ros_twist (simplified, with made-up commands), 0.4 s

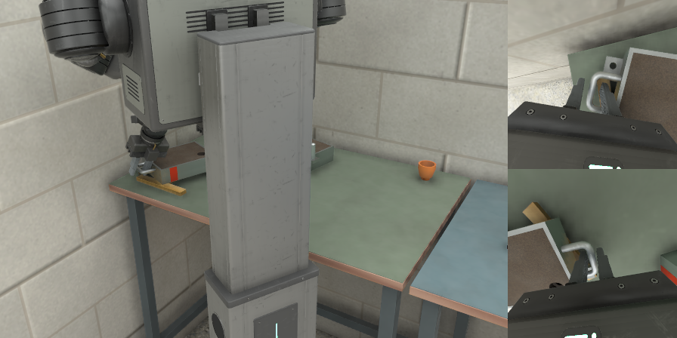R 549 -207 42, 0 0 -100, 8 -100 0, 18. L 528 60 43, 35 28 -89, 9 -96 -26, 30. Base. Camera -917 440 732, 80 -43 -43, -48 -88 -2

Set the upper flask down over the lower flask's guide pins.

right_twist: {linear: {x: 0.000, y: 0.000, z: -0.001}, angular: {x: 0.00, y: 0.00, z: 0.00}}
right_gripper: {position: 0.000}
left_twist: {linear: {x: -0.001, y: 0.002, z: -0.001}, angular: {x: 0.00, y: 0.00, z: 0.00}}
left_gripper: {position: 0.000}
cmd_vel: {linear: {x: 0.000, y: 0.000}, angular: {z: 0.000}}
